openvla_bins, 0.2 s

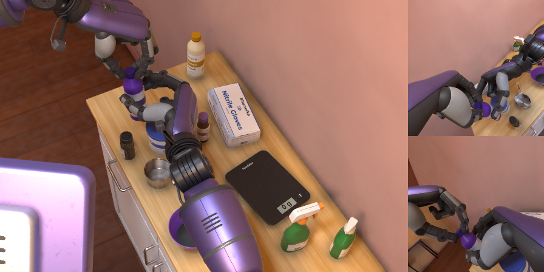R -182 -123 1546, -79 -31 53, 58 -66 48, 45, tips 27 43 218, 41 114 219, 10 114 217, -18 75 98, -39 73 89. L -197 -171 1484, -1 58 82, -95 24 -18, 16, tips 26 -62 217, 42 -105 219, 10 -104 219, -18 -75 98, -38 -73 89. Camera 1388, 2 -59 -81

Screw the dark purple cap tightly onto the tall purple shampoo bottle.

128 128 128 128 128 128 46 128 128 128 128 128 128 128 128 128 128 128 128 128 128 128 128 128 128 128 128 128 1 128 128 128 128 128 128 128 128 128 128 128 128 128 128 128
